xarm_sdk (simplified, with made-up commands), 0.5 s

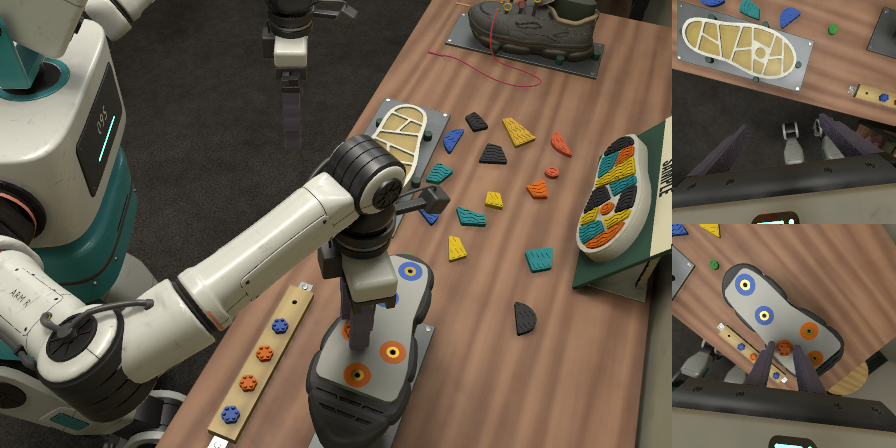R 507 -290 194, 0 0 -100, 22 -98 0, 35. L 418 137 185, 0 0 -100, 0 -100 0, 128. Base. Camera 463 -767 897, 2 68 -74, 100 -1 2
right.set_servo_cartesian([506.9, -290.2, 193.6, -179.8, 0.0, 12.4])
right.set_gripper_position(231)
left.set_servo_cartesian([418.2, 137.4, 185.4, 180.0, 0.0, 0.0])
left.set_gripper_position(850)
base.move(0.0, 0.0, 0.0)

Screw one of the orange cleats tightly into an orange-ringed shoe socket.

right.set_servo_cartesian([507.0, -290.4, 193.6, -180.1, 0.3, 15.1])
right.set_gripper_position(90)
base.move(0.1, 0.2, 0.0)
